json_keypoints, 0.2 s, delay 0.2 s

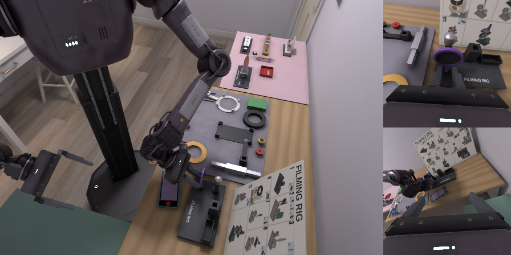R 381 -165 216, 50 71 -50, 60 -70 -39, 110. L 461 174 59, 55 53 -64, 69 -72 1, 24. Base. Camera 807 -78 833, -56 35 -75, 50 86 3
{"right": {"points": [320.8, -250.2, 276.0, 341.6, -119.7, 242.0, 419.7, -210.2, 190.9]}, "left": {"points": [394.6, 110.7, 136.1, 476.3, 158.7, 59.4, 446.0, 190.1, 59.1]}, "base": [0.0, 0.0, 0.000]}

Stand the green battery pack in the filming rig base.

{"right": {"points": [320.8, -250.0, 276.0, 341.6, -119.5, 241.9, 419.8, -210.1, 191.1]}, "left": {"points": [382.8, 100.1, 150.5, 464.5, 148.1, 73.8, 434.1, 179.5, 73.5]}, "base": [-0.2, 0.1, 0.000]}
